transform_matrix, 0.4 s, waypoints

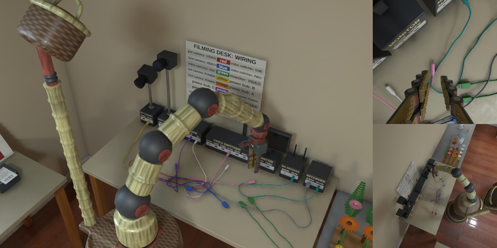R 650 -230 979, 1 -1 -100, -60 -80 1, 24. Base. Camera -595 -626 2271, 66 41 -63, 52 -85 -1
matrix: 0.803 -0.596 0.006 0.650 -0.596 -0.803 -0.011 -0.230 0.011 0.005 -1.000 0.979; gripper: 0.024
base: 0.000 0.000 0.000

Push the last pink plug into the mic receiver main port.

matrix: 0.776 -0.630 0.004 0.647 -0.630 -0.776 0.001 -0.220 0.002 -0.003 -1.000 0.966
